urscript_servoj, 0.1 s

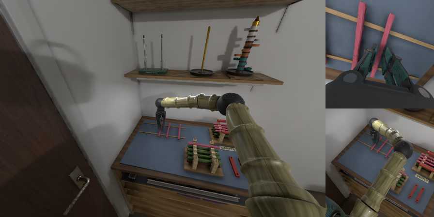R joints 101 21 62 73 -73 -71 63, 901 -77 61, 0 -1 -100, 29 96 -1, 22. Torso joints 671. Base. Camera 141 -10 693, 86 -9 -51, -11 -99 0
servoj([1.7599, 0.3723, 1.0774, 1.2774, -1.2659, -1.2329, 1.1004])
rq_move(204)
set_torso([0.671])
set_base([0.000, 0.000, 0.0000])

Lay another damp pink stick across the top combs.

servoj([1.7413, 0.3615, 1.0666, 1.2513, -1.2668, -1.2150, 1.0855])
set_base([0.000, 0.000, 0.0003])
